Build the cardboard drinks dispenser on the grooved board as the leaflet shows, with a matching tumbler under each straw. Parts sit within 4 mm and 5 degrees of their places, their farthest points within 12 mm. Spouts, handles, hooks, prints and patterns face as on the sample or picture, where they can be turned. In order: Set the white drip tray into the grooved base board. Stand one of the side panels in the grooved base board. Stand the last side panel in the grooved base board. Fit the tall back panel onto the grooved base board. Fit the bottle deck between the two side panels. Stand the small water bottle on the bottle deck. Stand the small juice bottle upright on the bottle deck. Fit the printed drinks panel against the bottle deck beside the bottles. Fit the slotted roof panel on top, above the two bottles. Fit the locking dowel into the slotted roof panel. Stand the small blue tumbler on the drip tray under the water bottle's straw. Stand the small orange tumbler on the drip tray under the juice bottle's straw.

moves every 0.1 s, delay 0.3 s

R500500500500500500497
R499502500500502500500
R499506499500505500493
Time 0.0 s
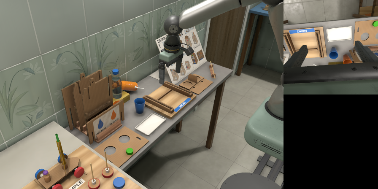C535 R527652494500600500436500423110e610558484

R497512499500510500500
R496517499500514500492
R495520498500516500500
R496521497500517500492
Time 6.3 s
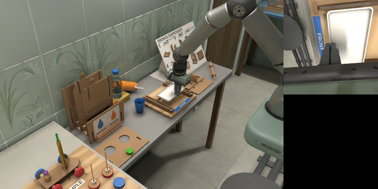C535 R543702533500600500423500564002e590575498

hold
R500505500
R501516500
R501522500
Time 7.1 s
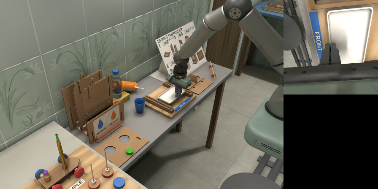C535 R544708535500600500423500564002e587578500

hold
hold
R500500500
hold
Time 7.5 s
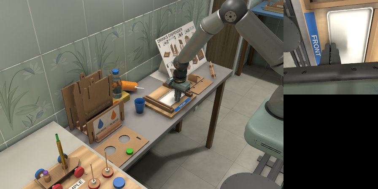C535 R544714536500600500424500565002e584582502

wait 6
R500500500500500500518
hold
hold
hold
R500499500
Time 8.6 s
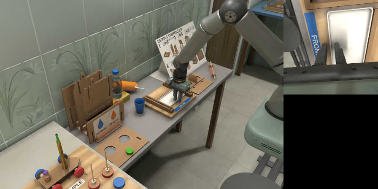C535 R544714536500600500424500565020e584582502

R500495500e500495500
R500487500e500487500
R500480500e500480500
R500475500e501477499
R500475500e502477499
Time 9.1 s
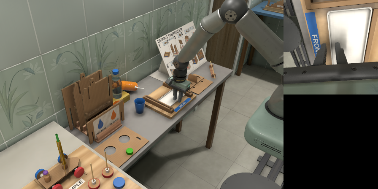C535 R544713536500600500424500565020e584581502

R500478500e501479499
R500481500e500481500
R500481500e500481500
R500482500e499481500
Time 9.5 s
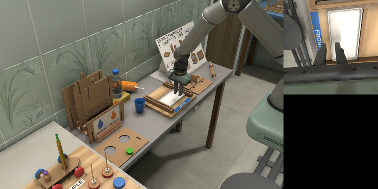C535 R544702536500600500424500565020e585571502

R500486500e497484502
Re497491502
R500499500
hold
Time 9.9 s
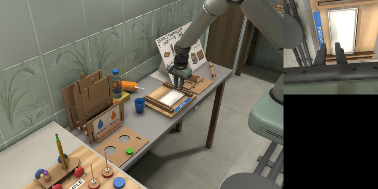C535 R544694536500600500424500565020e585563502

hold
hold
R495490507
R490479514
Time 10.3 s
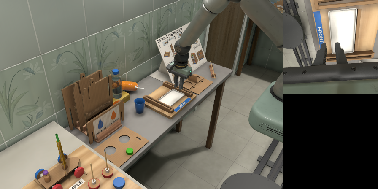C535 R544693536500600500424500565020e584560502

R485470521
R482464526
R480460528501500501500
R480460528
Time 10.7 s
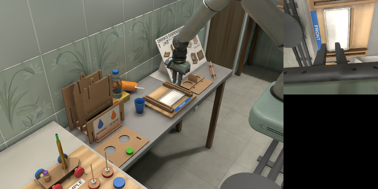C535 R542688539500600500424500565020e585559502

R480460528
R479460529
R479460528
R480461528501500501503
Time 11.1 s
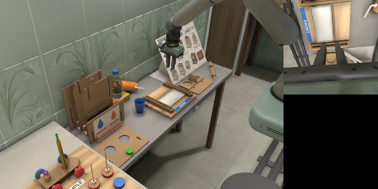C535 R533672550499600501424498565020e588557503

R481464526
R484468523
R488477516
R493486509
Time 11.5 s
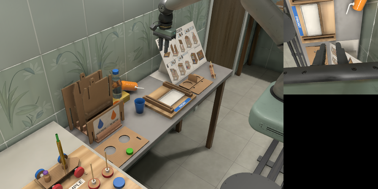C535 R523652564498600502424497565023e588559507

R497494504
hold
R499500500
hold
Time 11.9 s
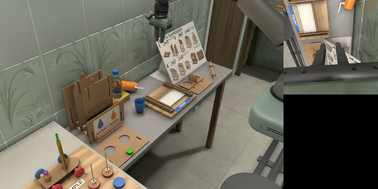C535 R519643570498600502424498565023e586563512

hold
B500505500
B500513500
B500523500
B500532500
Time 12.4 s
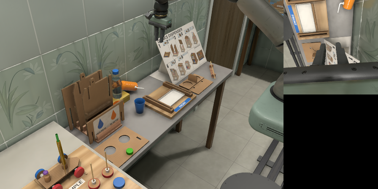C535 R518643571498600502424497565023e586563512

B500540499
B500547499
B500554499
B500560499
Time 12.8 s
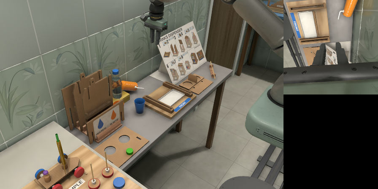C535 R511643562498600502424497565023e580563505

B500564499
B500566499
B500567500
B499568500
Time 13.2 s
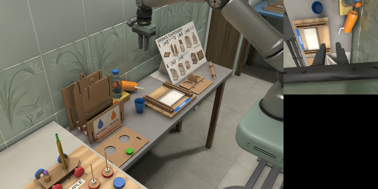C535 R498643546498600502424497565023e566563488

B499567499
B500565499
B500562499
B500557499
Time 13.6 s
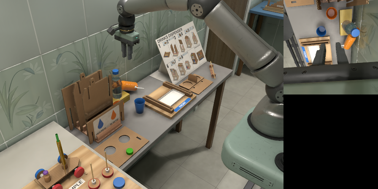C535 R477643521498600502424497565023e547563465

B500551499
B499543500
B499536500
B500527500
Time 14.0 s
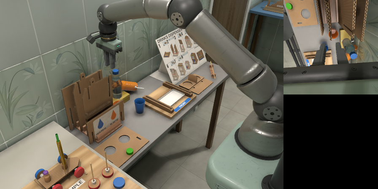C535 R460643501498600502424497565023e529563444

B500518499
B500509499
hold
hold
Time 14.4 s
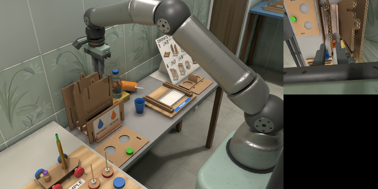C535 R450643490498600502424497565023e518563432

hold
hold
R499502500
R498513498
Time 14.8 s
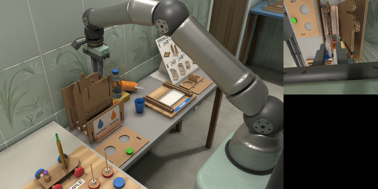C535 R450643490498600502424497565023e517563430

R496525496500499500500
R496531497
R498529499
R499527500
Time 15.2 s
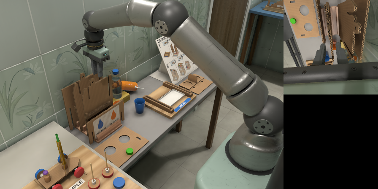C535 R450645489498600502424497565023e516564430

R499522500
R500513501
hold
hold
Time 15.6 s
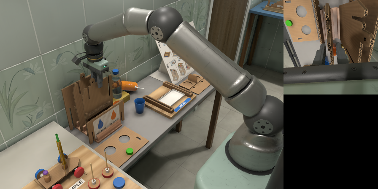C535 R448659488498600502424497565023e513568431

R500500500500500500477
hold
hold
hold
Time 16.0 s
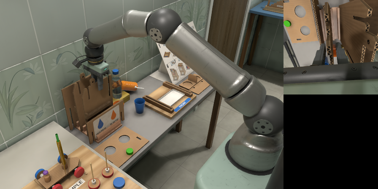C535 R448661488498600502424497565023e513570432

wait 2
R500485499
R501470499500499500500
R503459501500495500500
R504456503500490500500
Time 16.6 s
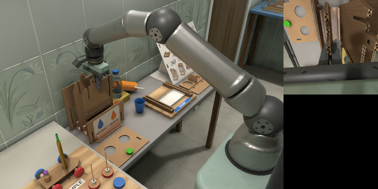C535 R448661488498600502424497565005e513570432

R505452504500486500500
R506452504500484499500
R508461504500484499500
R512473503500485499500
